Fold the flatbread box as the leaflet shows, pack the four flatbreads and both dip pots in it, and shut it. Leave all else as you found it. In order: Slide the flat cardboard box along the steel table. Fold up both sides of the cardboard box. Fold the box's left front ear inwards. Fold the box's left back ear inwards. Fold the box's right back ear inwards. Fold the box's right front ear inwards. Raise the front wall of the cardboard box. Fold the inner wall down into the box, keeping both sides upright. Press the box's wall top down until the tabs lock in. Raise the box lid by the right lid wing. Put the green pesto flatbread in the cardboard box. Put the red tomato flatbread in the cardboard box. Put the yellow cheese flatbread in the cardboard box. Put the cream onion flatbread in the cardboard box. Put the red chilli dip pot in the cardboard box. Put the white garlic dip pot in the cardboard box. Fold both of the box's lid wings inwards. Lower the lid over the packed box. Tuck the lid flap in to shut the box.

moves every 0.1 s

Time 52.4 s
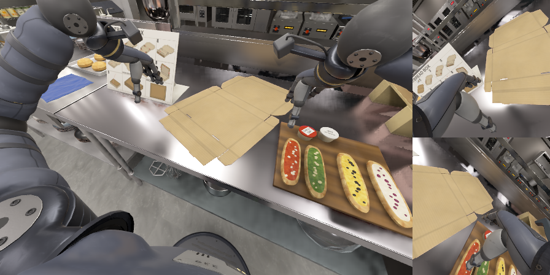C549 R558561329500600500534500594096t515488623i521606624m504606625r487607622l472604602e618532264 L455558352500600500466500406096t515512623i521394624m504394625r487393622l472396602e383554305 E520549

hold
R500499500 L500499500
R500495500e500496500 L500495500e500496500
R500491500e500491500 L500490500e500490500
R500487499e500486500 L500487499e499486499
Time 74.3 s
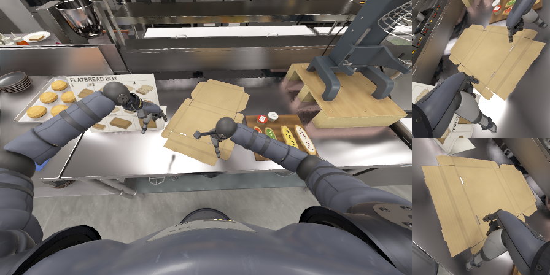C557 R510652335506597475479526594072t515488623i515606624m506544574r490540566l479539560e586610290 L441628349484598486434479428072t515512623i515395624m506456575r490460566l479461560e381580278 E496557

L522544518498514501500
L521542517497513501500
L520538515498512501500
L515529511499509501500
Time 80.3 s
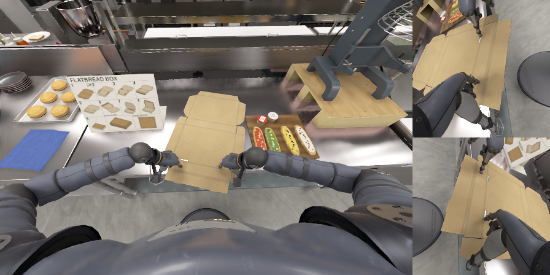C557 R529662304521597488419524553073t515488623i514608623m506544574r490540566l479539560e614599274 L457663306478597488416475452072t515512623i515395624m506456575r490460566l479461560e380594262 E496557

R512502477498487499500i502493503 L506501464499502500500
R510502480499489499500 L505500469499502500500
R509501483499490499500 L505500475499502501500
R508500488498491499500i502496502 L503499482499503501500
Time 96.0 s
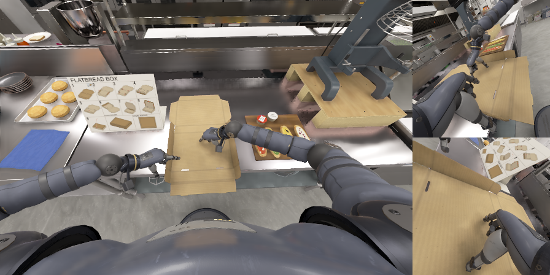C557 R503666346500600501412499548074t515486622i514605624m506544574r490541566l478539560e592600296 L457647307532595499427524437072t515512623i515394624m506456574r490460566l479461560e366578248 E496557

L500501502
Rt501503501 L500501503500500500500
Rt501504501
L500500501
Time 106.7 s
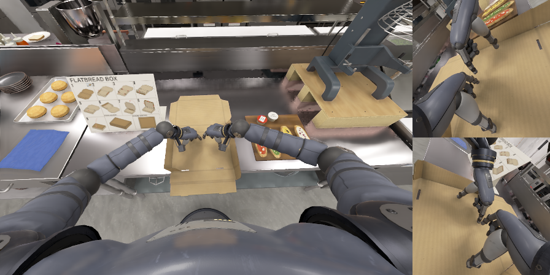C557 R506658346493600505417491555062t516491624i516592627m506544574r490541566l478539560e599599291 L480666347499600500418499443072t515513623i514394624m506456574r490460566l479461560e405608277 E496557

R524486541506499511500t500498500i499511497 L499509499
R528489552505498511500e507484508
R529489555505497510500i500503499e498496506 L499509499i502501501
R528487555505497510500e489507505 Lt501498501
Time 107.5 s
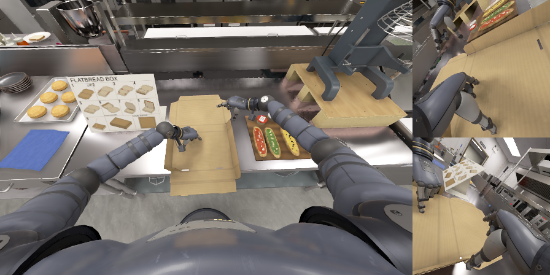C557 R527646387462591518422458547071t515488623i515605624m506544574r490541566l478539560e593597298 L480667347500600501418500442073t515514622i515396624m506456574r490460566l479461560e405608278 E496557

R499528505501500500500
R495534501
R492526500 Lt501496501i502499500
R488511502 Lt502496501i502499500
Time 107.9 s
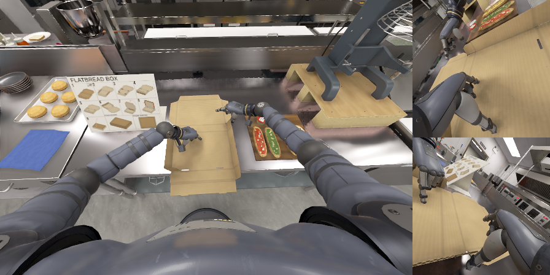C557 R526657389462590519422457546071t515488623i515605624m506544574r490541566l478539560e585602299 L480667347499600501418500442073t515513623i515394624m506456574r490460566l479461560e405608278 E496557

R483498503
R480491502
R479488498500502499500
R481491492499504497500e515492499
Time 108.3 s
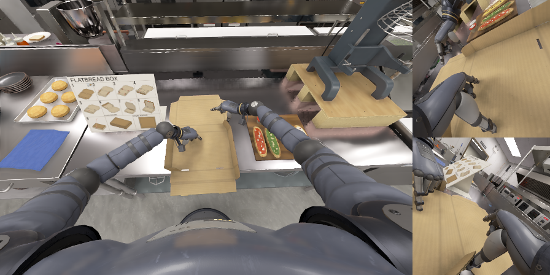C557 R518654388463591519422458547072t515488623i515605624m506544574r490541566l478539560e584602300 L480667347499600500418500442073t515513622i515394624m506456574r490460566l479461560e405608278 E496557

R485495486499506495500e521488500 Lt501496501
R489498483499507494500e522486500 Lt501495501i502500500
R493501480498508494500t501500500e521484500
R497504479498508495500e518487498
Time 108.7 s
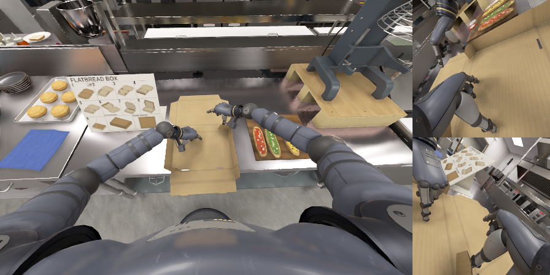C557 R513653381473594521424466555071t514488623i515605624m506544574r490541566l478539560e593595300 L480666347499600500418500442073t515512623i515393623m506456574r490460566l479461560e405608279 E496557

R501507479497508495500e513500490 Li502501501
R507510479497509494500 L500509499499500500500i501502501
R515513484498510493500 Li501503501
R521513490498510493500
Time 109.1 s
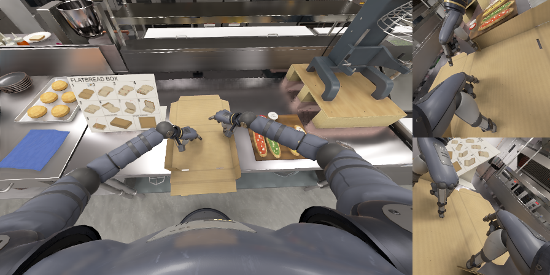C557 R516657372484596521429474566071t515489623i515605624m506544574r490541566l478539560e598599294 L480667347499600500418499442072t515512623i515393623m506456574r490460566l479461560e405608279 E496557

R517507496498507495500t501498499
R508498501498503497500 Li501503501
R497482505 Li501504501
R488467509
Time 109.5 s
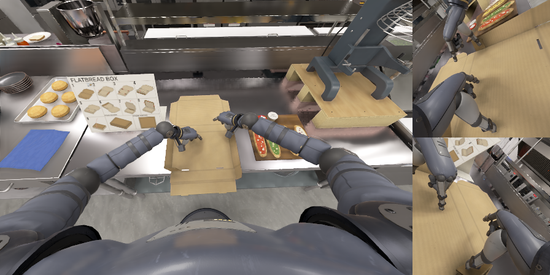C557 R520655371491598520433479571072t516488623i515605624m506544574r490541566l478539560e599599292 L480667347499600500418499442072t515512623i515393623m506456574r490460566l479461560e405608279 E496557

R487467508500500500500t499499500 Li501505502
R491476504 Li501507502
R500488487498498502500t499501501 Li501509503
R509497468497496504500 Li501510503
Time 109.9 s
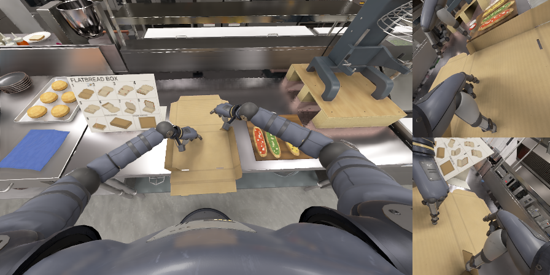C557 R516644370490598519432479570073t515487623i515605624m506544574r490541566l478539560e600596293 L480667347500600500418500442072t516512623i516393623m506456574r490460566l479461560e405608279 E496557

R516503449495493505500 Li501512504
R520503436494491507500 Li501513504
R522504430493491508500e544477462 Li501514504
R521505428492490508500
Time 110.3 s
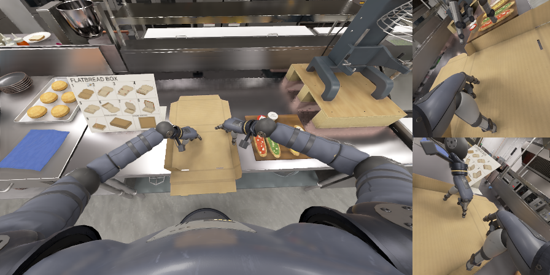C557 R524645343479597510426477564071t515488623i515605624m506544574r490541566l478539560e617590279 L480667348500600500418500442071t515512623i515396624m506456574r490460566l479461560e405608279 E496557

R520505430492490507500 Li501513503
R519506434493491507500
R515508451495493505500
R509510471496496503500
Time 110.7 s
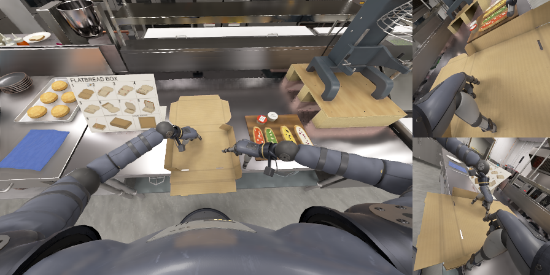C557 R531647315469595498421476556071t515488623i515605624m506544574r490541566l478539560e629578266 L480666348500600501418501442070t515512623i515397624m506456574r490460566l479461560e405608279 E496557

R502521487
R497533497 Li502512503
R494533500
R493524501
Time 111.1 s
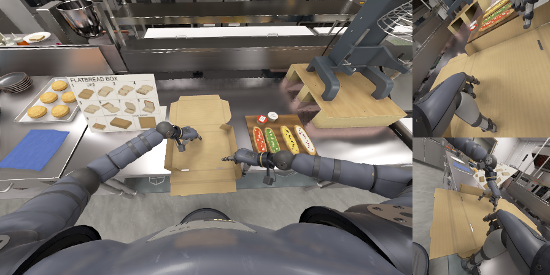C557 R531658311468595495420476555072t515488623i515605624m506544574r490541566l478539560e627582266 L480666347500600501418501442070t515512623i515397624m506456574r490460566l479461560e405608278 E496557

R488511499 L498510497
R482498497
R480490498 Lt500496501
R480488503501501500500t501500500
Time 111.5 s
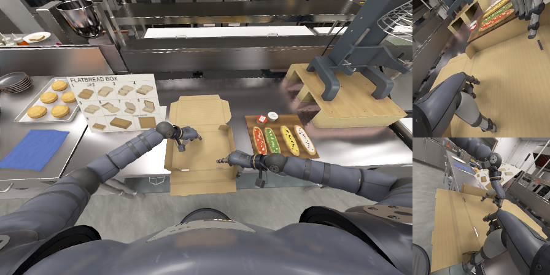C557 R524659309468595495420476555072t514488623i515605624m506544574r490541566l478539560e624589265 L480666347500600501418501442070t515512623i515397624m506456574r490460566l479461560e405608278 E496557

R481489509503503499500
R483491516505505497500
R486494523507508496500
R490498529508510496500
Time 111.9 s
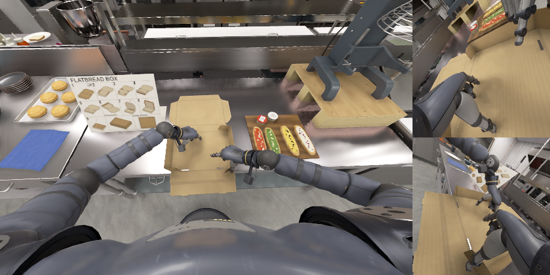C557 R517655314471596502423475558073t516487623i515605624m506544574r490541566l478539560e618599263 L480666347500600501418501442071t515513622i515397624m506456574r490460566l479461560e405608278 E496557

R496502532508510495500t500502501
R502505532508509495500
R508507526508509495500
R513508520507508495500t499502500
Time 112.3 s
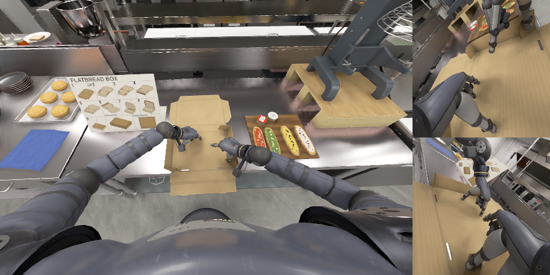C557 R517656328479596518430472566072t517488623i515605624m506544574r490541566l478539560e611608261 L480666347500600501418501442071t515513622i515397624m506456574r490460566l479461560e405608278 E496557

R512506513505506496500t498501500
R508501507504504498500
R500487500
R492472493t498499500 Lt501495501
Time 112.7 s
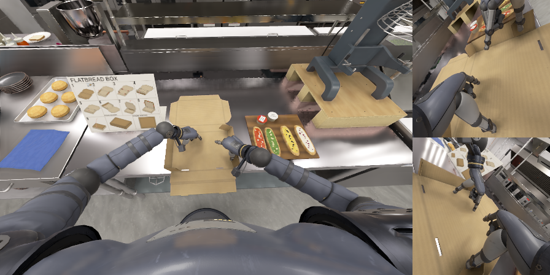C557 R521655332485595526435470570070t516489623i515605624m506544574r490541566l478539560e610609258 L480666347500600501418501442071t515513622i515397625m506456574r490460566l479461560e405608278 E496557

R489467491t498499500
R490470491t499499500
R494482495
R498494499t501500500 Li502512503
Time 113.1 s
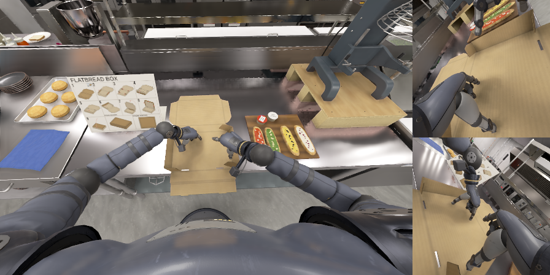C557 R518643329485595527435470569072t514488623i515605624m506544574r490541566l478539560e610609259 L480666347500600501418501442070t515512623i515397624m506456574r490460566l479461560e405608278 E496557

hold
hold
R500501501
hold
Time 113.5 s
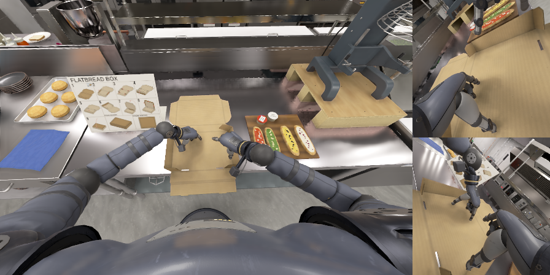C557 R517642328485595526435470569072t515488623i515605624m506544574r490541566l478539560e610609259 L480666347500600501418501442070t515512623i515397624m506456574r490460566l479461560e405608278 E496557

hold
R500502502 Lt501496500
hold
hold
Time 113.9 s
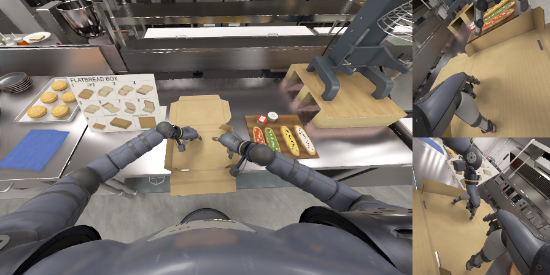C557 R517643329485595526435470569072t515488623i515605624m506544574r490541566l478539560e610609259 L480666347500600501418501442070t515512622i515397624m506456574r490460566l479461560e405608278 E496557

R499500501 Lt501495501
hold
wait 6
R502501495501502500500t500509501i500496501
R503503488502505500500t500516501i500489501
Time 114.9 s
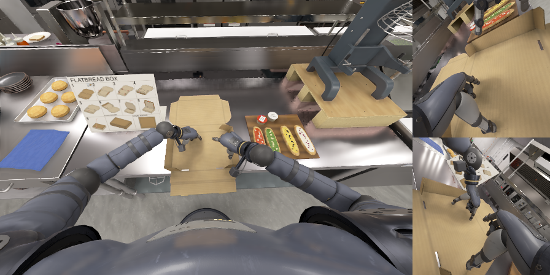C557 R518643327485595527435470570069t515490623i515604624m506544574r490541566l478539560e610609257 L480666347500600501418501442070t515512622i515397625m506456574r490460566l479461560e405608278 E496557

R504505477503508499500t500515498i500488501
R506506468505511499500t500512493i500487495e495510455
R508507462506513500500t501512485i500487487e492509441
R509509458506514500500t501510487i500488486e487506430
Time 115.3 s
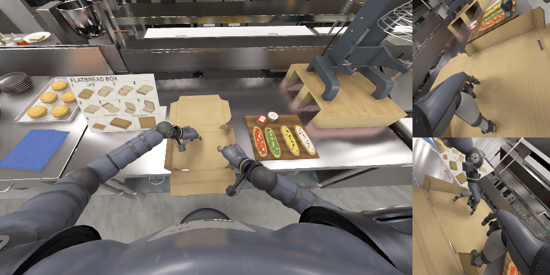C557 R520645314490593535447465577039t516510617i515585620m506544574r490541566l478539560e608614238 L480666347500600501418501442070t515512622i515397625m506456574r490460566l479461560e405608278 E496557

R510510457506514499500t500508500i501491498m500500499r500500499l501500499e483499426
R509511459506513499500t499500499i500498494m501500500r500499500l501500500e481491429
R507513465505510499500t498500496
R505514471503506499500m500500501
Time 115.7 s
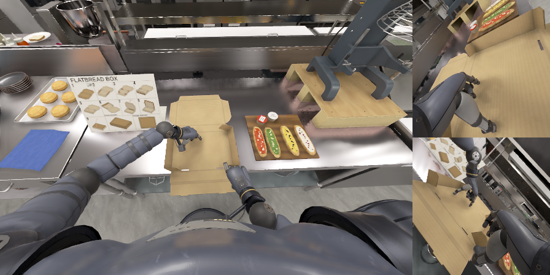C557 R525650297498590544462458583030t515515611i516578609m507544574r490540566l479539559e601610208 L480666348500600501418500442070t515512622i515397625m506456574r490460566l479461560e405608279 E496557

R505517478501503499500t500500496i500501498
R504521484t501500499
R502524488
R502526491500500500500t501500500
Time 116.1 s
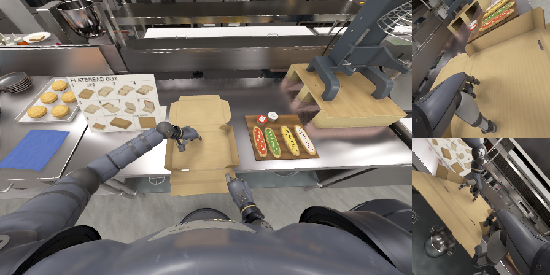C557 R526657289499589545464458583030t515516607i516579607m506544574r490540566l479539559e597606198 L480666348500600501418500442070t515512622i515397625m506456574r490460566l479461560e405608279 E496557

R501525495e494502496
R500523499e495505501
R500521502e494506503 Lt500496501
R500519503 L498511497
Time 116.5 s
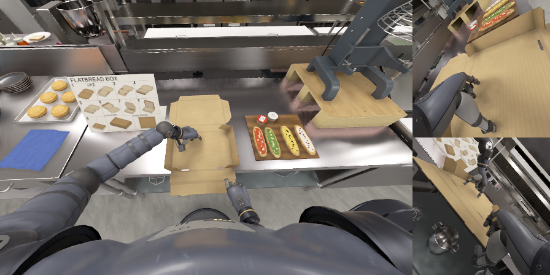C557 R527668287499589545464457583030t516516607i516579607m506544574r490540566l479539559e594608197 L480666347500600501418500442070t515512622i515397625m506456574r490460566l479461560e405608279 E496557

R500514505 L498512497
R499507508 L497514497
R497503514 L497515497t501496501
R494501519 L497516497
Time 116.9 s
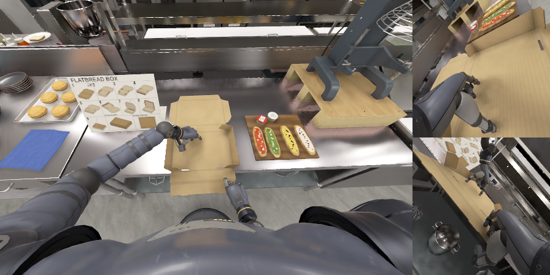C557 R526672290499589546464457583030t516516607i516578607m506544574r490540566l479539559e592611200 L480666348500600501418501442070t515512622i515398625m506456574r490460566l479461560e405608279 E496557

R494500519 Lt501496500
R496498516
R498492510499500500500 Lt501495501
R499484505 Lt501496501
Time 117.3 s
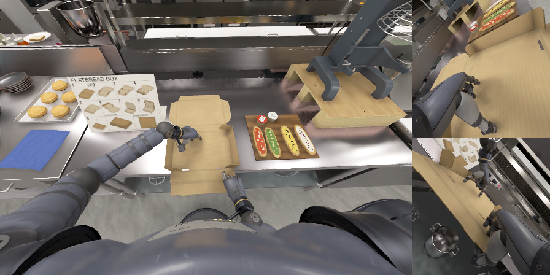C557 R524670296499589545464458583030t516516607i516578607m506544574r490540566l479539559e592614204 L481666348501600501418501442071t515513622i515398625m506456574r490460566l479461560e405608279 E496557

R500479504498500499500
R500476505497500498500 Lt501495501
R499474509496500498500
R498474514495500498500e509506522
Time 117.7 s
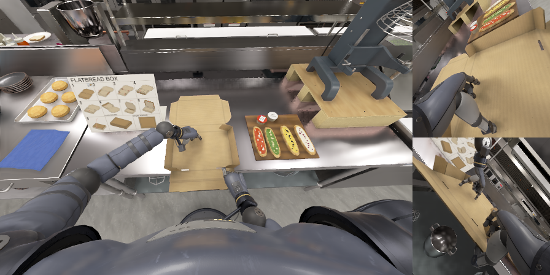C557 R524660298501591542463462585031t517515608i516579607m506544574r490540566l479539559e595614208 L480666348501600501418501442070t515513622i515398625m506456574r490460566l479461560e405608279 E496557

R498474518496500499500t499501499e507508526
R498475521497500499500
R498478525496500499500t499501498
R498482528496500498500
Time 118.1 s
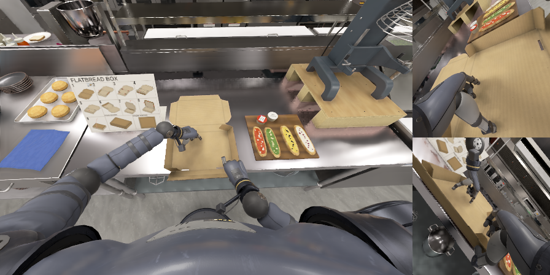C557 R524650306503593537463467587031t516515608i516579607m506544574r490540566l479539559e597618220 L480666348501600501418501442070t515513622i515398625m506456574r490460566l479461560e405608279 E496557

R498487530496500498500t499502498 Lt502496501
R498491532496500498500
R498497534495500498500
R498502536495500498500t498501499
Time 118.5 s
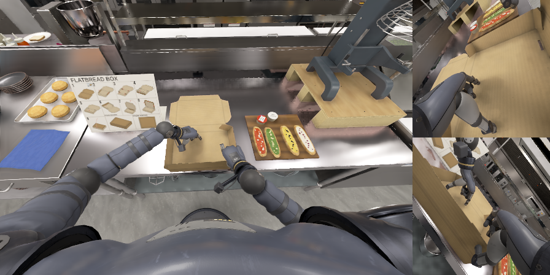C557 R523646319506595531461473588030t516516607i516579607m506544574r490540566l479539559e593623235 L480666348501600501418501442070t515513622i515398625m506456574r490460566l479461560e405608279 E496557

R498509538495500498500
R498515539495501498500t499500499 Li501511502
R499522536495501498500e491503530
R499527531495500498500t499500499
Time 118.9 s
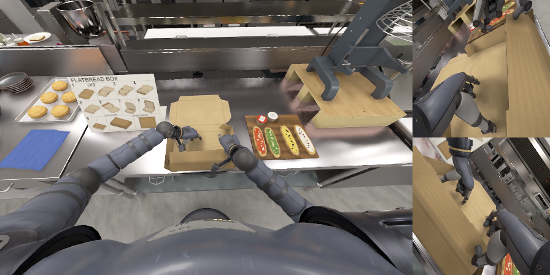C557 R522651333509597524461481590030t516516607i516579607m506544574r490540566l479539559e588626250 L480666348500600501418501442070t515512622i515398624m506456574r490460566l479461560e405608280 E496557

R500521520
R500511509 Li502511503
hold
hold
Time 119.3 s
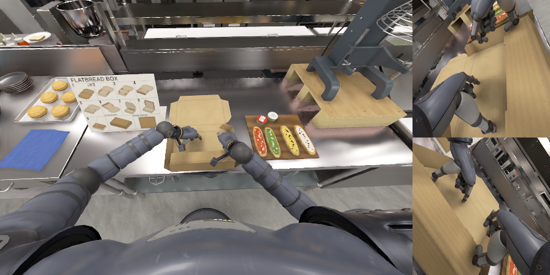C557 R522655338510597521461484591029t515517607i516579607m506544574r490540566l479539559e586626254 L480666348500600501418501442070t515512622i515398625m506456574r490460566l479461560e405608279 E496557

Rt500498500
R501502497500499500500t500493507i499506509 Lt503496501
R501492488500496500500t500485516i499514518
R501485477499493500500t496476516i500521515
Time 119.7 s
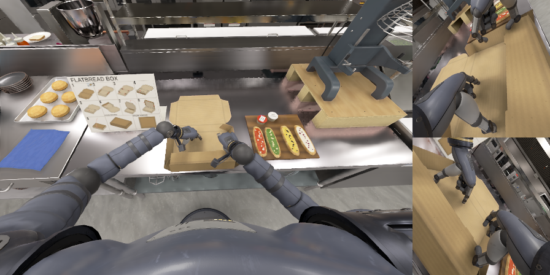C557 R522652335509597522458484589037t515513614i514587618m506544574r490540566l479539559e588625253 L481666348500600501418501442070t516512622i515398625m506456574r490460566l479461560e405608279 E496557

R500483469499490500500t500472508i501516507
R500486464499487501500t502477499i501511499
R500490463498483503500t504489498
R499491467496479504500t502496498i500503499
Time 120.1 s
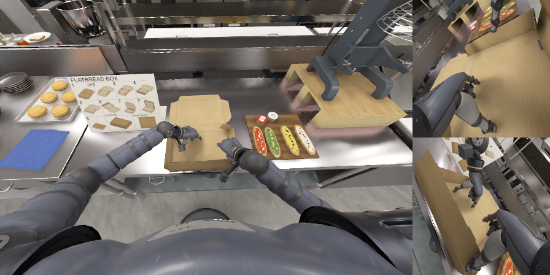C557 R521645320503598522442484580074t516484622i515603625m506544574r490540566l479539559e599620248 L481666348500600501418501442070t516512622i515398625m506456574r490460566l479461560e405608279 E496557

R498489476495475504500t500501500
R499487485493472503500t499504501
R501484491491470501500t499505502
R504484493490469500500
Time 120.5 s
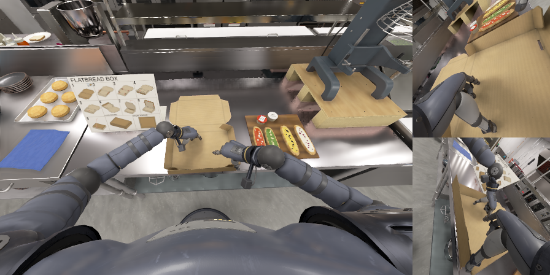C557 R520640312494599514418487556074t516485622i515606624m506544574r490540566l479539559e614606258 L480666348500600501418501442070t516512622i515398625m506456574r490460566l479461560e405608279 E496557

R507485493491468500500 L497514497
R508488494493469501500 L497509496
R509494496495470503500 L497498496t503496501
R510499497498469506500 L496485496499499500500
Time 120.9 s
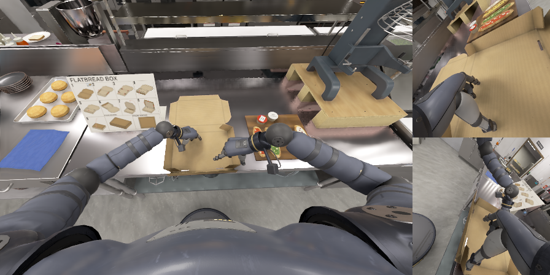C557 R523633307490599498401490507072t516488623i515606624m506544574r490540566l479539559e619594268 L480665346500600500418500443065t518509623i516402626m506456574r490460566l479461560e404608278 E496557

R510500498500469508500 L495471497501497499500t499501500
R510500498502469508500 L495465497503496497500t497503500i499492498
R511501499503469509500 L494470496503496496500t497503500i499488497
R513501501503469510500 L491478494503495495500t498502500i499488497
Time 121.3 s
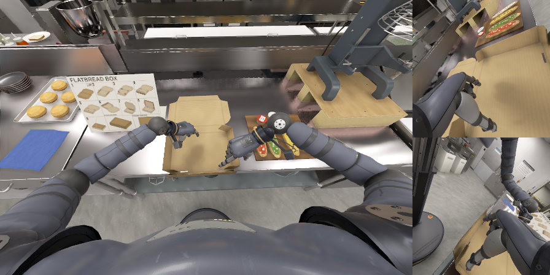C557 R528633307480598494410479461072t516488623i515606624m506544574r490540566l479539559e618594272 L478652345504600503421505438068t516512623i516401626m506456574r490460566l479461560e398605276 E496557

R514501502504469511500 L485485491504494494500
R516502502505470511500 L477490486505493492500
R517503502505472510500 L469490481506491490500
R517502501504475509500 L463489477507491489500
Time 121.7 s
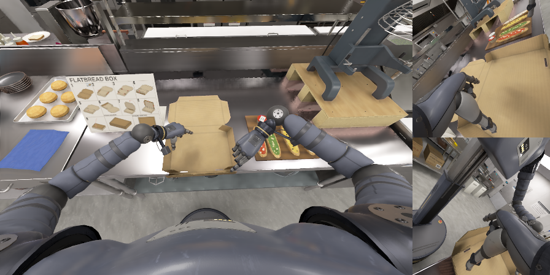C557 R535634307468594488441470425072t516488623i515606624m506544574r490540566l479539559e614596276 L469646339515598512430519431072t515512623i516394624m506456574r490460566l479461560e387603262 E496557

R516502502504479508500 L460490476507491490500
R513503502503484506500 L464491479506492491500
R509502502502490503500 L473493485504494493500
R505502501501495501500 L483496491503497496500
